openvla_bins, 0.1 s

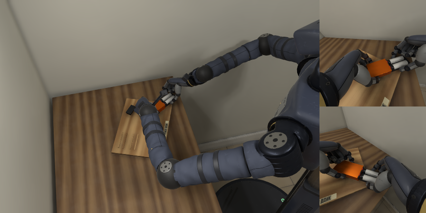R 38 -39 1526, -38 82 42, -68 -56 48, 25, tips 15 19 124, 15 73 125, 6 45 63, -11 43 56, -22 42 51. L -32 10 1484, 38 27 89, 68 57 -46, 29, tips 15 -16 124, 15 -74 125, 6 -45 63, -10 -42 56, -22 -42 51. Base. Camera 1192, -1 -63 -78

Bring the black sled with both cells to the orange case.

126 129 127 128 128 128 26 128 128 128 128 128 128 128 128 128 128 128 128 128 128 128 128 128 128 128 128 128 36 128 128 128 128 128 128 128 128 128 128 128 128 128 128 128 128 128 128
